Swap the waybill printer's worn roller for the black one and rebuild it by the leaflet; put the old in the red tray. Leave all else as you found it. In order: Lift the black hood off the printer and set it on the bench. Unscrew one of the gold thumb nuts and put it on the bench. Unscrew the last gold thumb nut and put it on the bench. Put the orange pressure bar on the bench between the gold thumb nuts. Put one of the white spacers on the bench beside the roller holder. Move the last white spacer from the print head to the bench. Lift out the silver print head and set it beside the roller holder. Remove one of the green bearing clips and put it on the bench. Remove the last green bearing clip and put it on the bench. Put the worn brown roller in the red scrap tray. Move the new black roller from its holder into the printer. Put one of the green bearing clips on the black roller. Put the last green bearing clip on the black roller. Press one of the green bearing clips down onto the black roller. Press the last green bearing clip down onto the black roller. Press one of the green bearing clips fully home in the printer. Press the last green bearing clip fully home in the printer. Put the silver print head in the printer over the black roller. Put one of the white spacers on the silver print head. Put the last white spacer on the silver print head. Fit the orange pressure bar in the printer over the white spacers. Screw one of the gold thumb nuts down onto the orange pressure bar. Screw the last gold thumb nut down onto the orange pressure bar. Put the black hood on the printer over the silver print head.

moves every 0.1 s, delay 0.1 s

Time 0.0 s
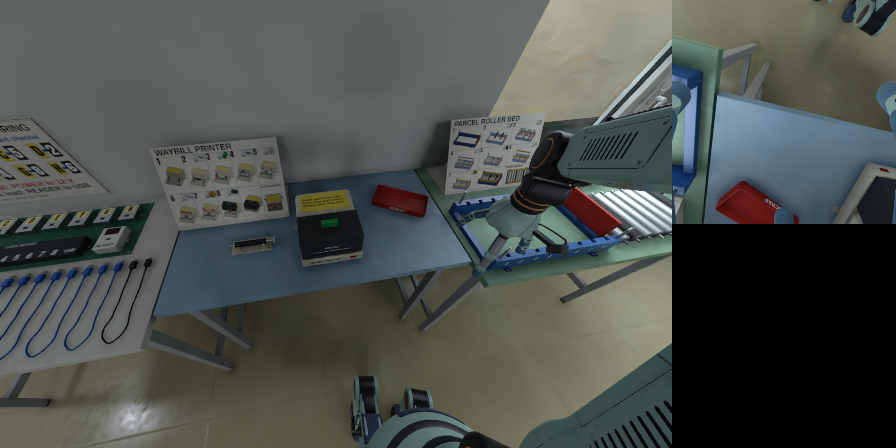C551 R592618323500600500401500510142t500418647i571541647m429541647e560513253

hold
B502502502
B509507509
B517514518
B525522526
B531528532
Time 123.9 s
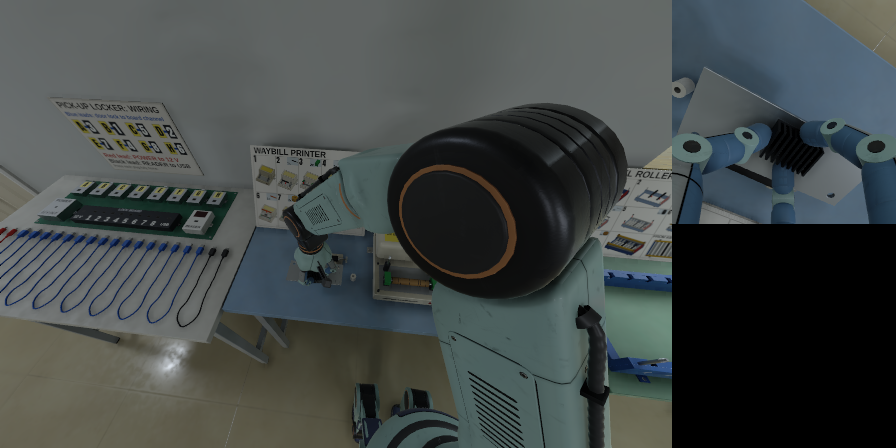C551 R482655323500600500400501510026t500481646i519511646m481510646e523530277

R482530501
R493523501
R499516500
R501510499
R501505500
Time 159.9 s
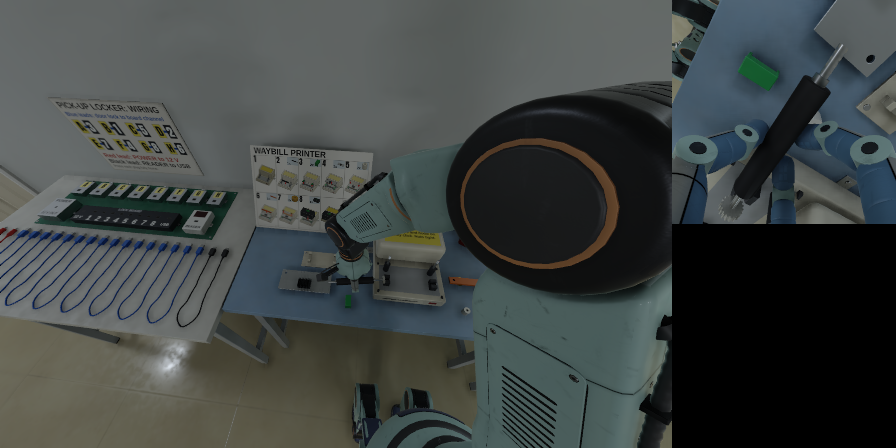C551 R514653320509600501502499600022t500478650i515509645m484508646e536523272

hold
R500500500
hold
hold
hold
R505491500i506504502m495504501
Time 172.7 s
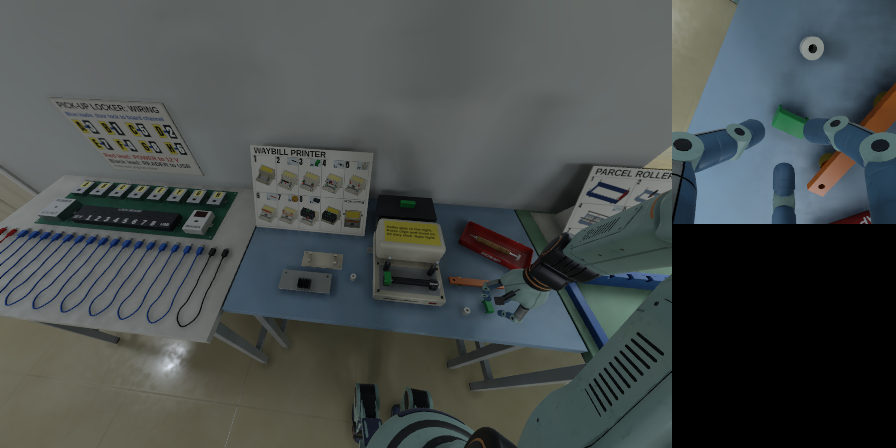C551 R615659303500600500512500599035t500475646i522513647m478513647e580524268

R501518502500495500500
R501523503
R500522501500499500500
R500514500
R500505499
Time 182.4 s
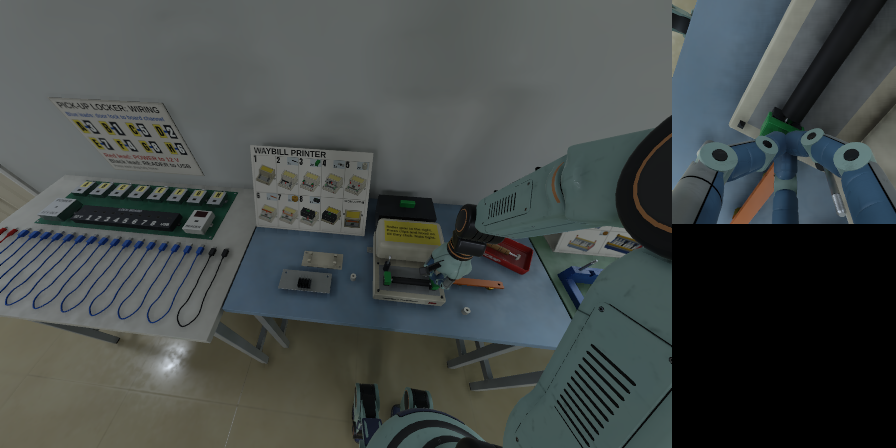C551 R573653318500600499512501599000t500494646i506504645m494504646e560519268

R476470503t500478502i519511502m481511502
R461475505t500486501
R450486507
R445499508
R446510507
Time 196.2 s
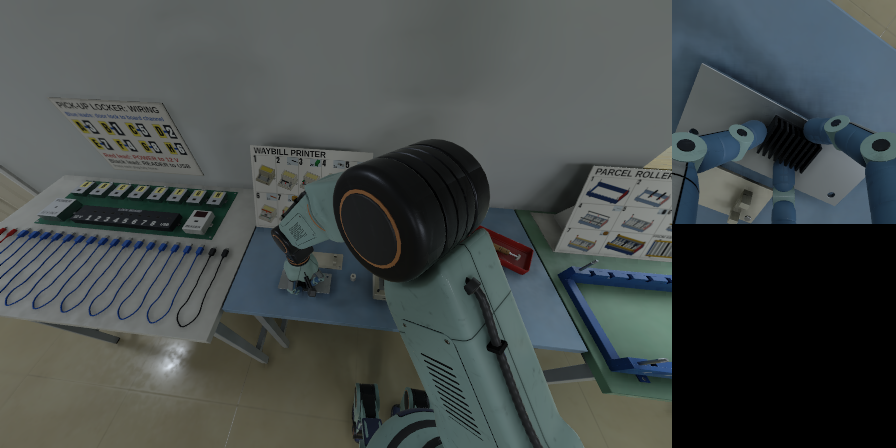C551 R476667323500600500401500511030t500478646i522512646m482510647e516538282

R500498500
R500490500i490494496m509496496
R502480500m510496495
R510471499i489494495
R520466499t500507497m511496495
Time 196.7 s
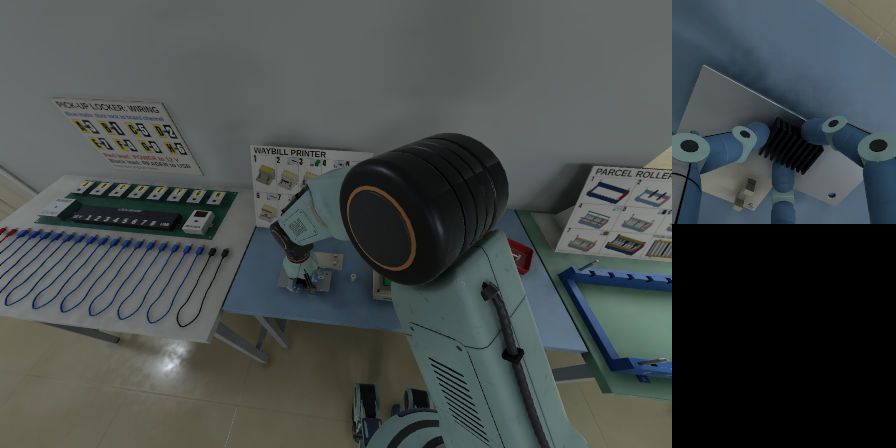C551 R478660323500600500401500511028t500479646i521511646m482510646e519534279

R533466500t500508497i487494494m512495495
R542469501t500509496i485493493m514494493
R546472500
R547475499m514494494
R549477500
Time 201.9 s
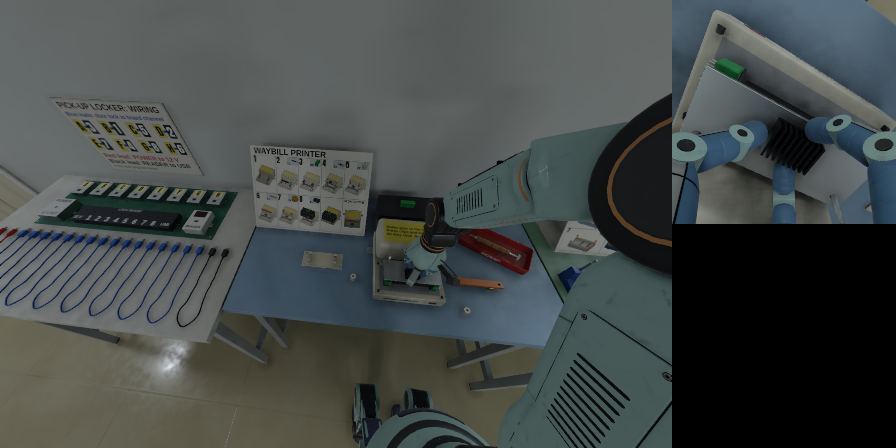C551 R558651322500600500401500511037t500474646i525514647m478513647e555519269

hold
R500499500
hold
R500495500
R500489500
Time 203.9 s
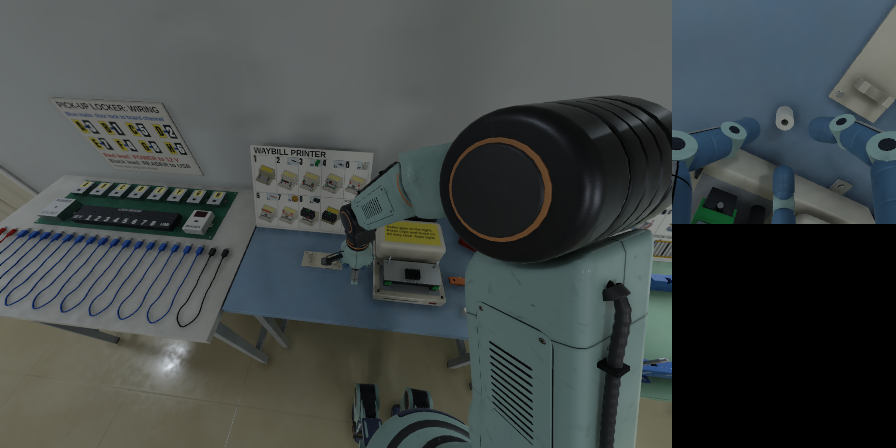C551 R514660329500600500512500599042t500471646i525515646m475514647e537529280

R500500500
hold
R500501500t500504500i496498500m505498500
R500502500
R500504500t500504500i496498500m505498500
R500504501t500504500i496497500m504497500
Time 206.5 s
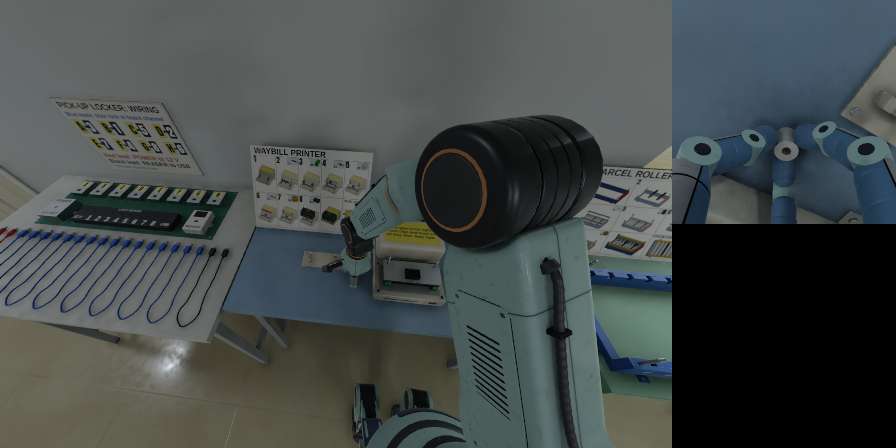C551 R514670329500600500512500599014t500486647i514508647m487508647e535534286

Rt500503498i495497497m505497497
Rt500506496i491495494m509495494
Rt500508495i489494493m511494493
Rt500508496i490494494
R500496500i490494495m510495495
R500487500t500507497
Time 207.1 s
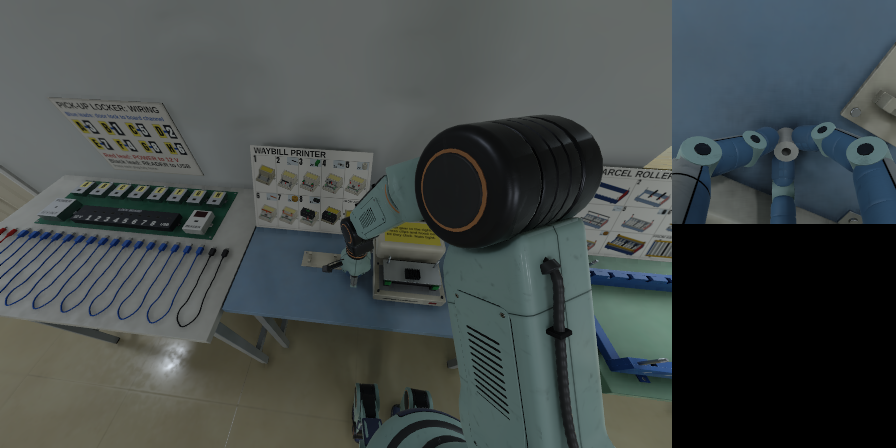C551 R514670329500600500512500599012t500487645i513508646m488506646e535534286

R502475500m510496495
R507464500
R514459502
R522458503
R529460504
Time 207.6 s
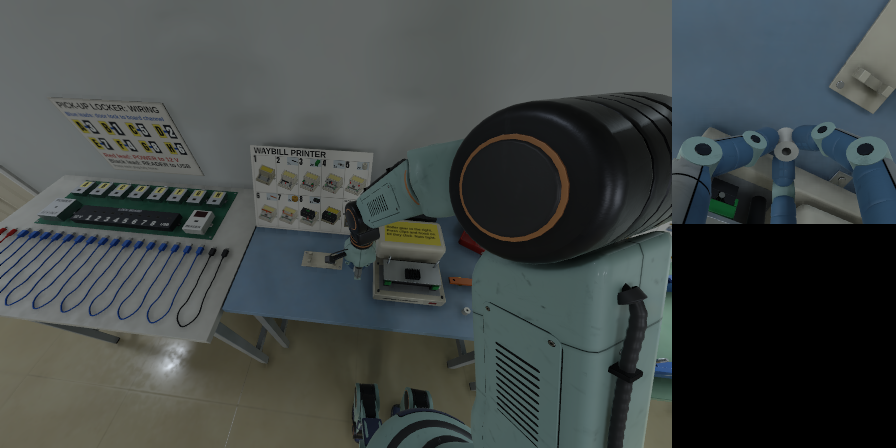C551 R519653330499600500512500599012t500487646i513508646m488507646e541524275

R533464504
R534469505
R534476505
R529487504
R519500503
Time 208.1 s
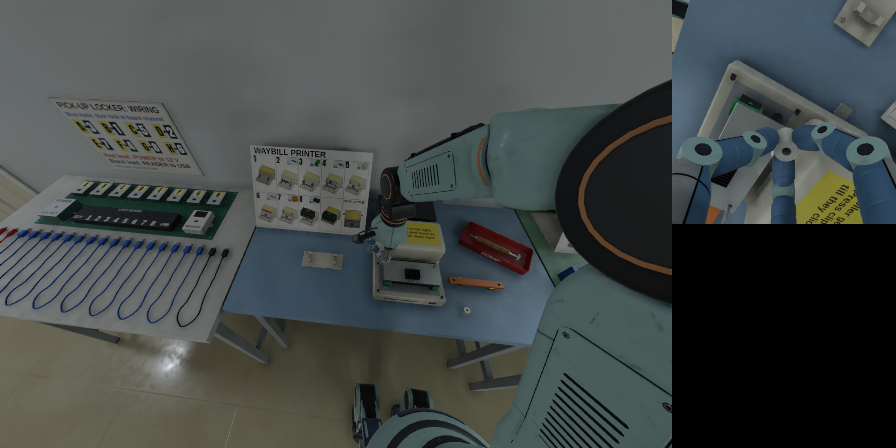C551 R536636332499600500512500599012t500487646i513508646m488507646e549518266

R509507501
R503506500
hold
hold
hold
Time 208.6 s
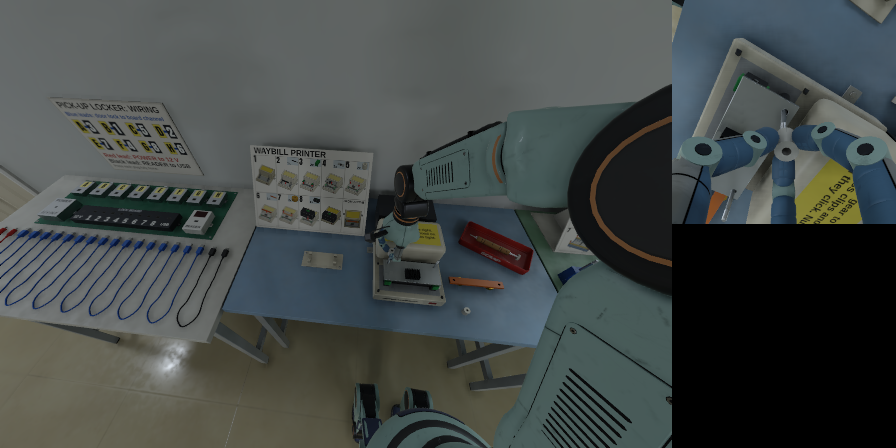C551 R540638333500600500512500599012t500487646i513508646m488507646e550518267

R500502500
R500504499
R500505498
R500506499
R500506500
R501506500
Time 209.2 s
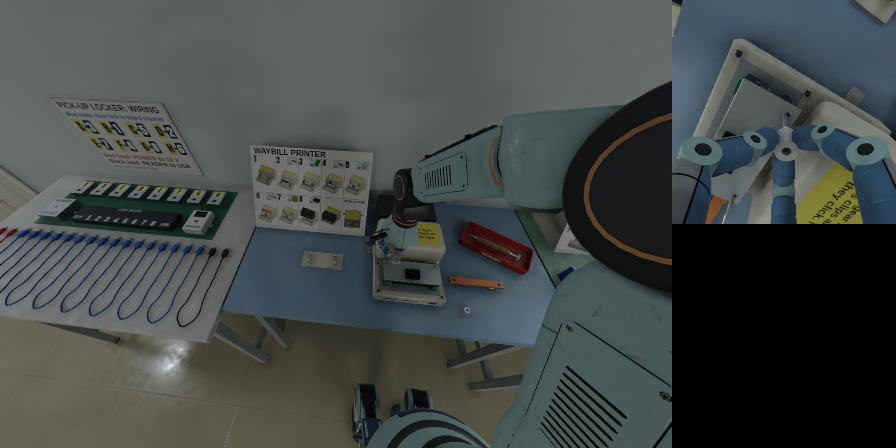C551 R540641332500600500512500599012t500487646i513508646m488507646e549519269

R501505500
R500505500
R500506500
R500506500
R500506500
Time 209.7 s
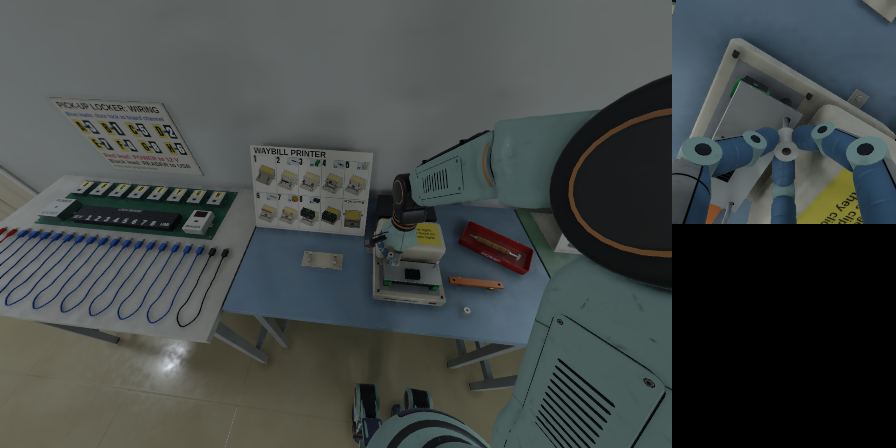C551 R541644332500600500512500599012t500487646i513508646m488507646e549520270

R500506500
R500505500
R500505500i490493494m510497495
R500506500
R500506500
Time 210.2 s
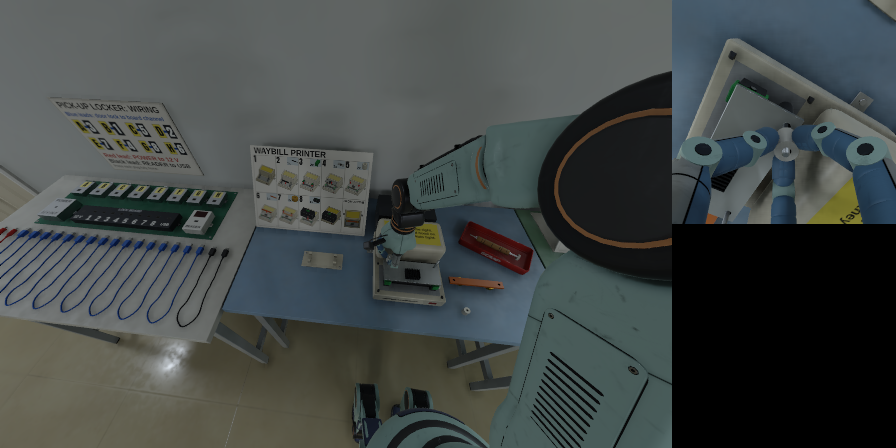C551 R540647332500600500512500599012t500487646i514507646m488507646e549521272

R500506500
R500506500
R500505500
R500504500
hold
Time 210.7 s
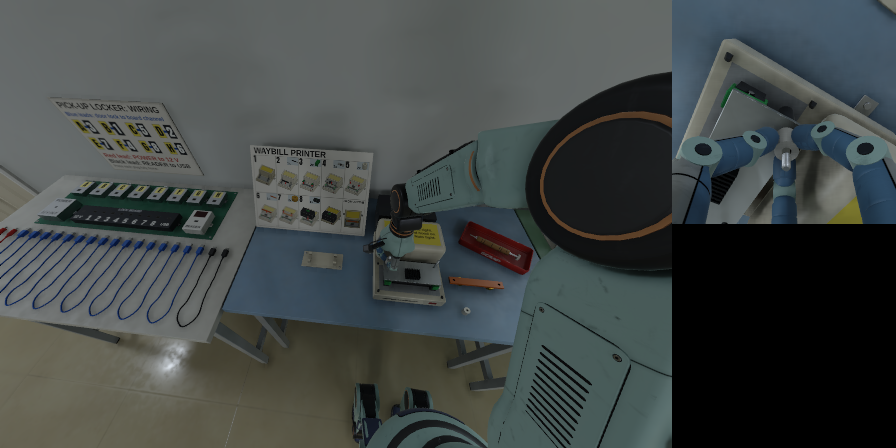C551 R540650332500600500512500599012t500487646i514507646m488507646e549523274

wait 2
Rt500504499i494497498m505498498
Rt500499500i499500500m501500500
R500499500t500498500i502501500m498501500
Rt500496500i504502500m496502500
hold
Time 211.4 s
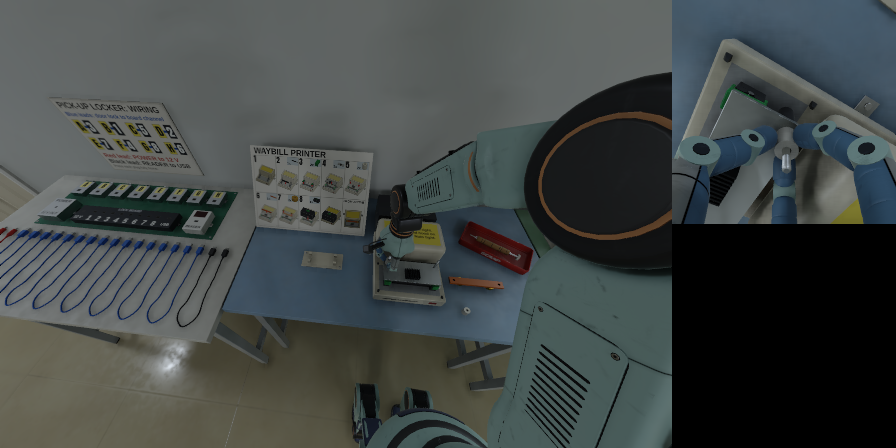C551 R540650332500600500512500599017t500485646i516508646m486508646e549523274

Rt500497500i502501500
Rt500497500i500501500m498501500
hold
Rm498501500
R500499501
R500495501t500499500
R500488500
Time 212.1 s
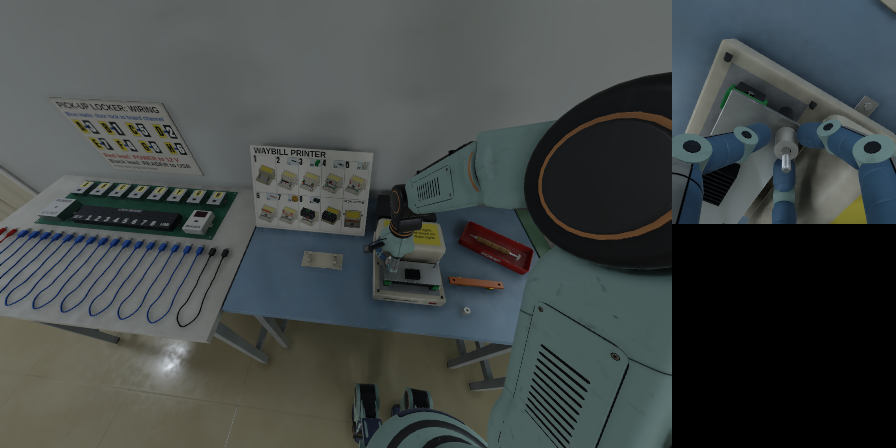C551 R540649332500600500512500599024t500480646i517510646m483510646e549522273

R500482500i501500500
R500478500
R505480497
R514485492
R526494486
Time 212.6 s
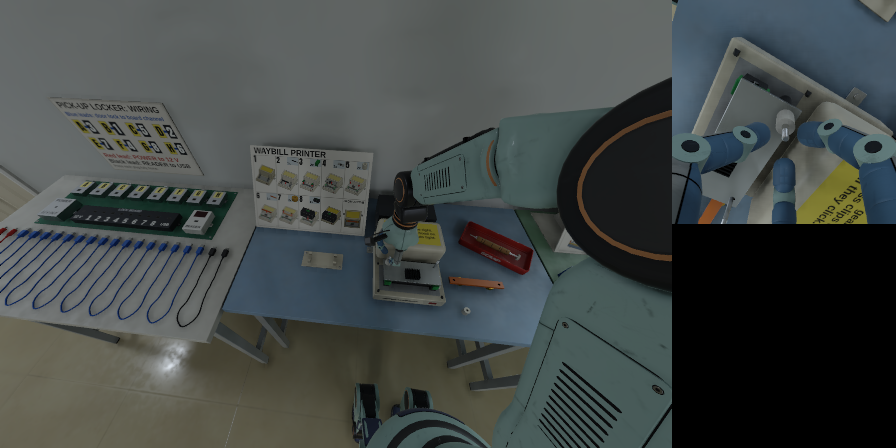C551 R542639332500600500511500599025t500479646i518510646m482511646e551518266

R538503480
R545509476
R547512474
R547514475
R547516475
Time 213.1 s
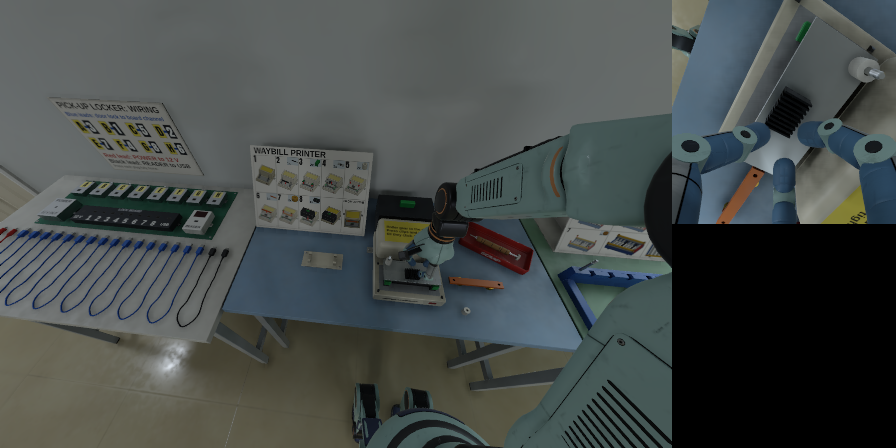C551 R564643320499600500512500599025t500479646i518510646m482511646e557516261

R547517475
R546519475
R545521476
R542523478
R534523482
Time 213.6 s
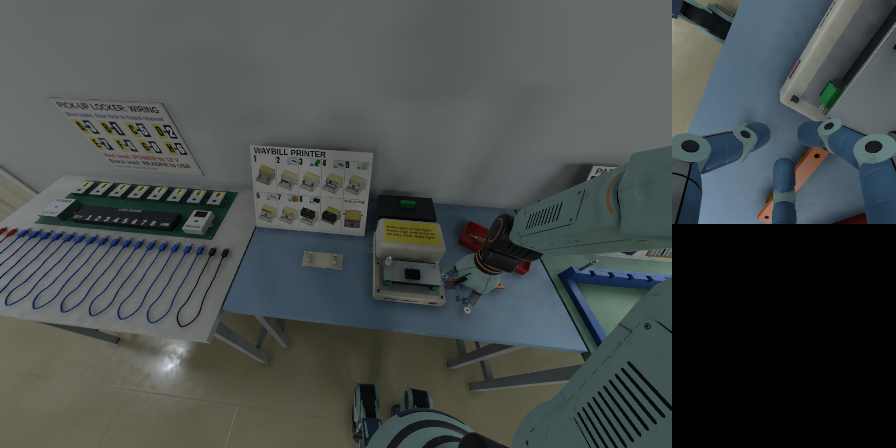C551 R589653306499600500512500599025t500479646i518510646m482511646e567518264

R521520489
R510515494
R503507498
hold
R500500500
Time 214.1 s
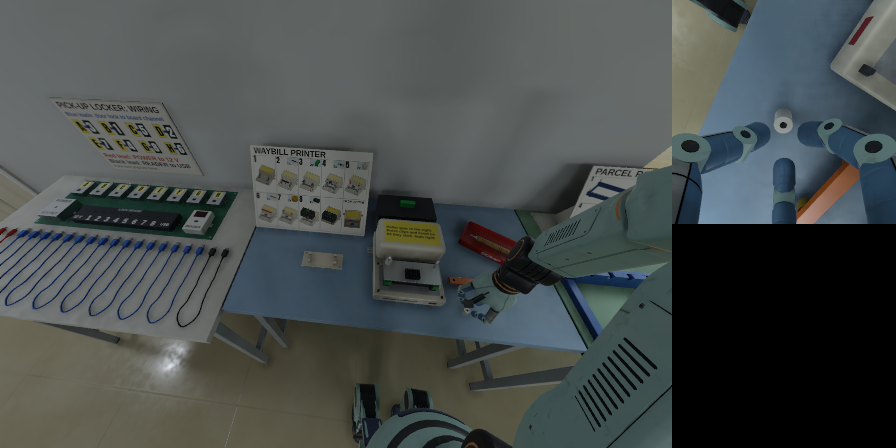C551 R597660301500600500512500599025t500479646i518510646m482511646e572521268

hold
R500505500
R500513500
R501520500
R501524501
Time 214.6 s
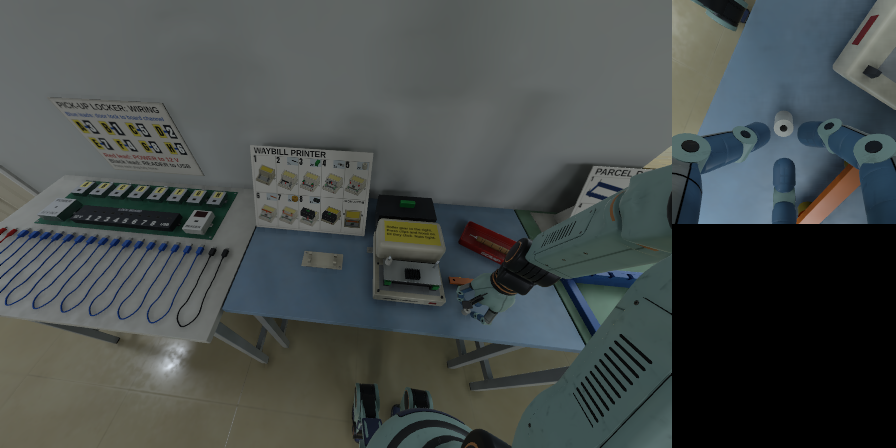C551 R597664302500600500512500599025t500479646i518510646m482511646e574524271

R500519501
hold
hold
R500500499
hold
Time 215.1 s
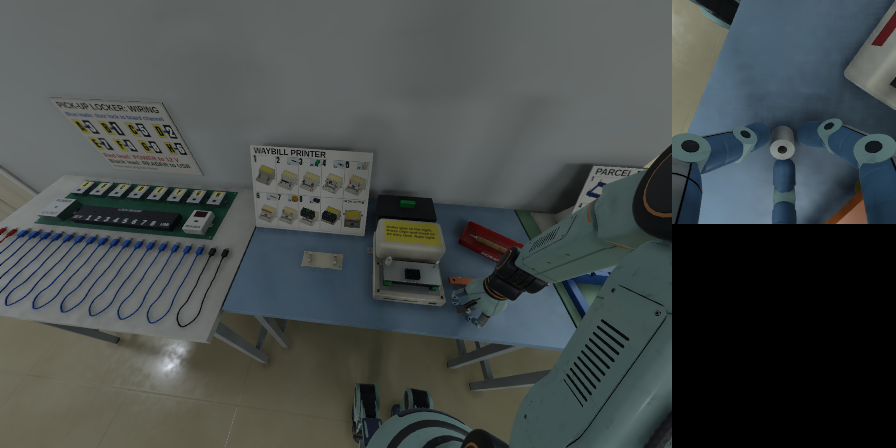C551 R597670302500600500512500599025t500479646i518510646m482511646e576527275

hold
Rt500504500i496498500m503498500
hold
Rt500504500m503498500
Rt500504500i496498500m504498500
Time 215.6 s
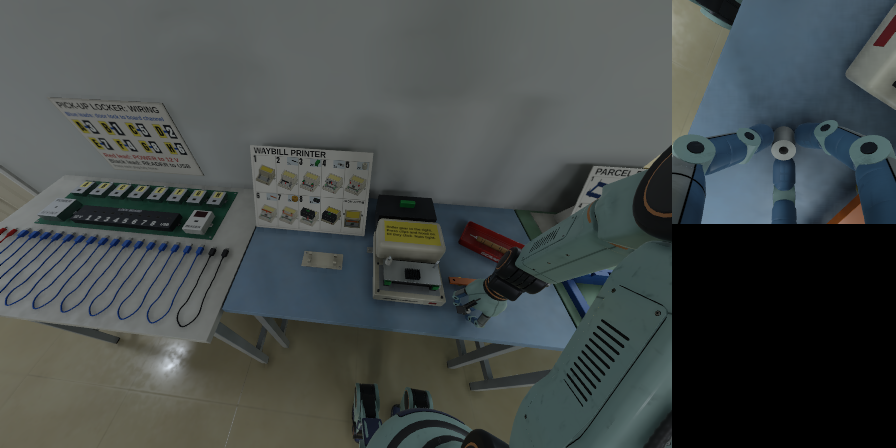C551 R597670301500600500512500599018t500483646i515508646m485509646e576527275

Rt500504500i496498500m504498500
Rt500504500m504498500
Rt500501499i498499499m502499499
Rt500504498i494497497m506497497
Rt500507496i490494494m510494494
Rt500508496i489494494m510494494
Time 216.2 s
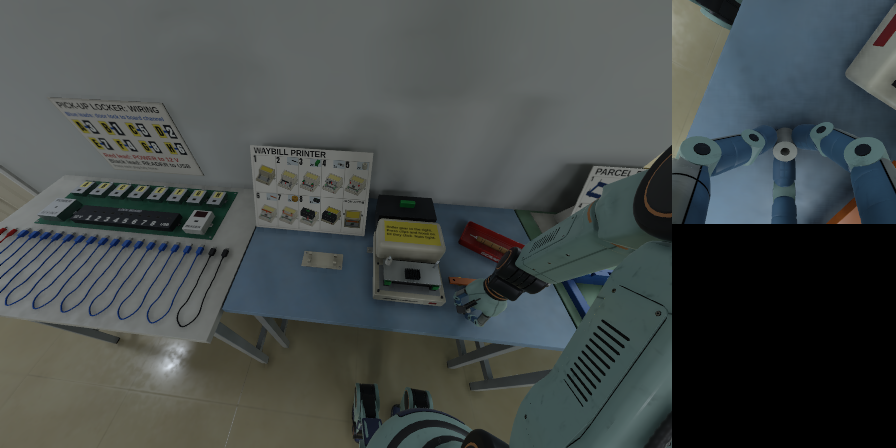C551 R597670301500600500512500599014t500486646i513508647m487508646e576527275

R500495500
R500485500
R497474504
R491464510i490494494
R485459518
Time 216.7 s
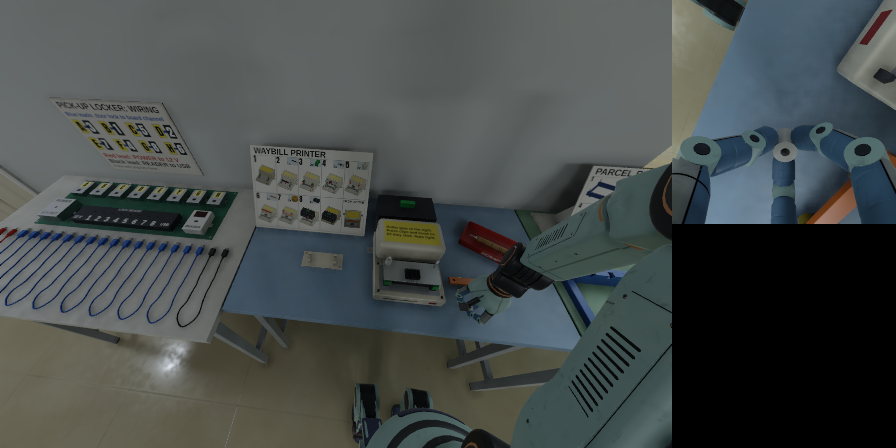C551 R596662303500600500512500599012t500486646i513507646m488507646e570521268

R479460525
R475463530
R473466532
R472470533
R472475533
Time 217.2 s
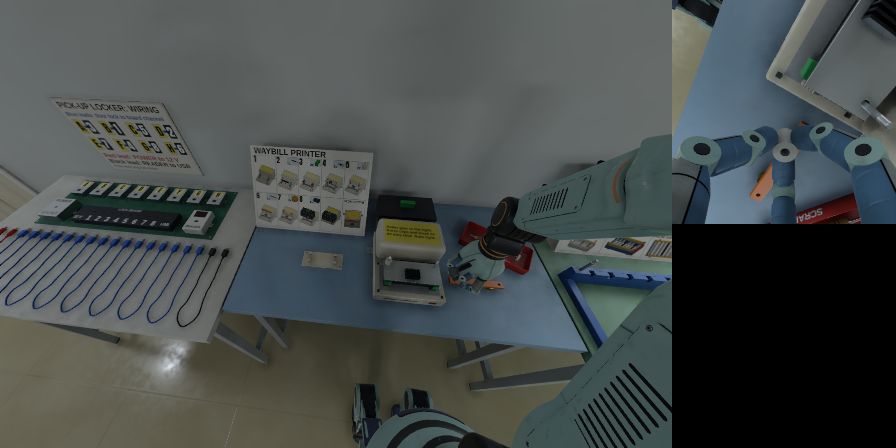C551 R583641318500600500512500599012t500486646i513507646m488507646e561516261

R477486527
R485500518
R493506510
R498504504
hold
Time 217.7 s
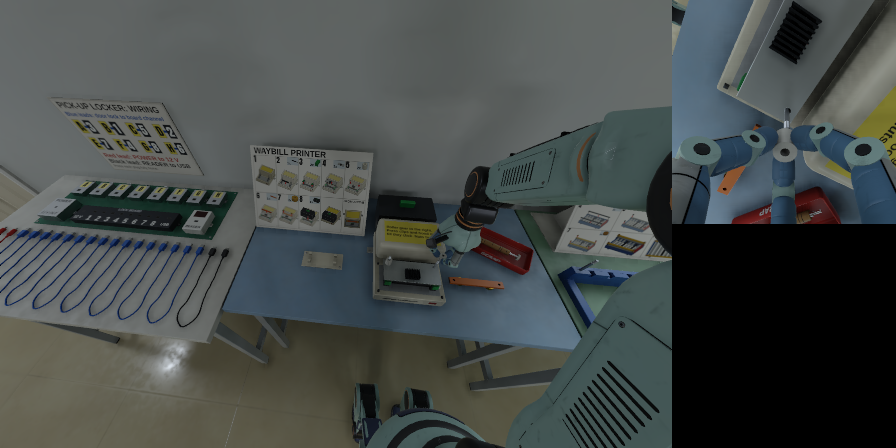C551 R575638329500600499512501599012t500486646i513507646m488507646e559518265

hold
Rm510496496
R499502500
R499504499
R500505499
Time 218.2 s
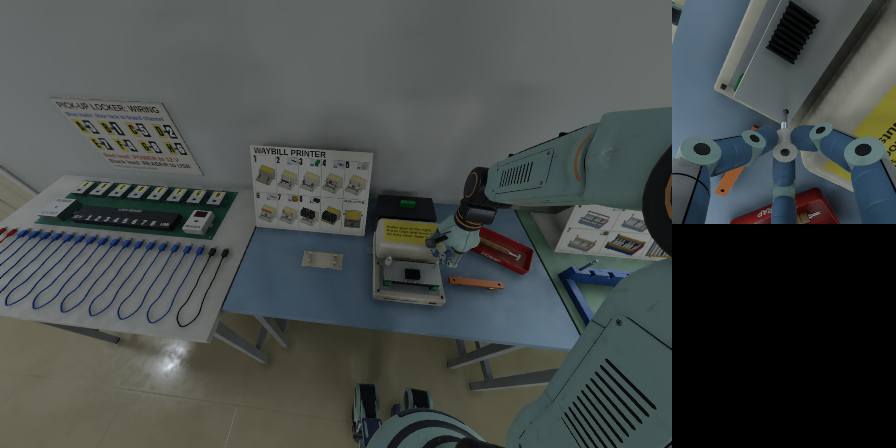C551 R574638328500600500512500599012t500486646i513507646m488507646e560518265

R500505499
R500506500
R500506500
R500506500
R500506500
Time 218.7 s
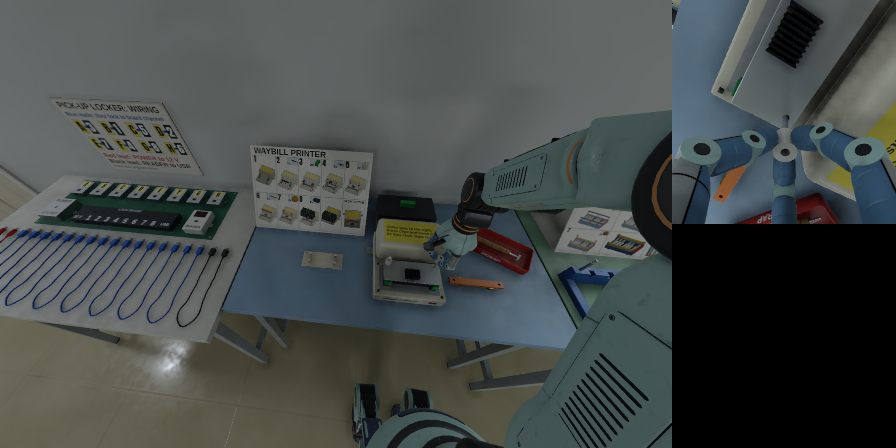C551 R575641328500600500512500599012t500486646i513507646m488507646e560519267

R500505500
R500505500
R500506500
R500506500
R500506500
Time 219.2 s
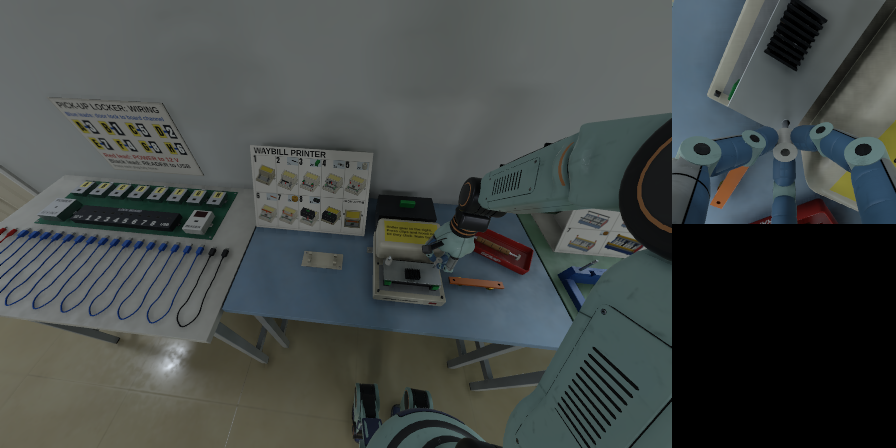C551 R575645328500600500512500599012t500486646i513507646m488507646e560520269

R500506500
R500505500
R500505500
R500506500
R500506500i490494495m510495494
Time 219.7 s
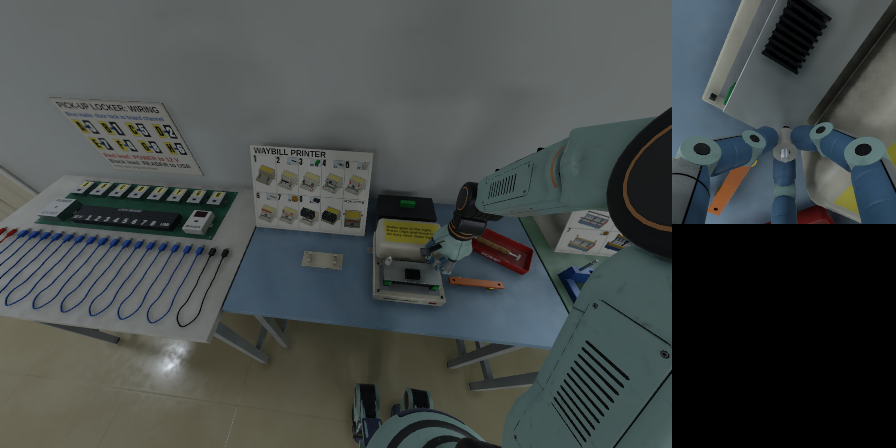C551 R575648328500600500512500599012t500486646i513507646m488507646e561521271

R500505500
R500505500
R500504500
hold
hold
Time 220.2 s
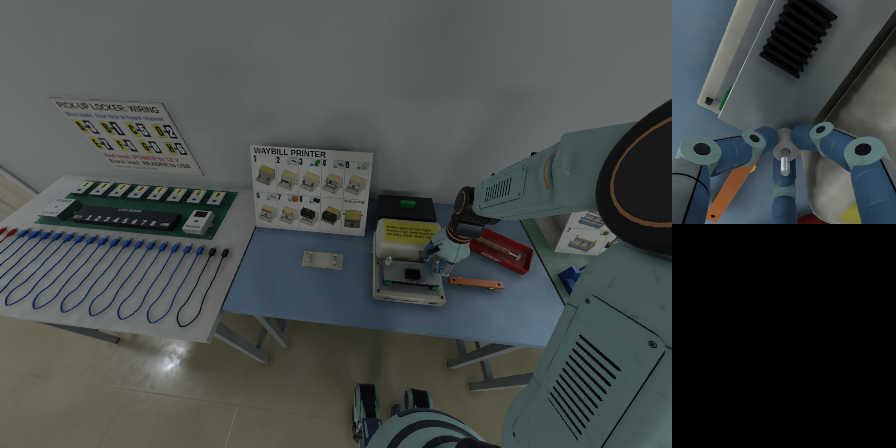C551 R575650328500600500512500599012t500486646i513507646m488507646e561522272

hold
Rt500506497i491495495m508496496
Rt500502499i496498498m503498498
Rt500499500i501500500m499500500
R500500500t500497500i503501500m498501500
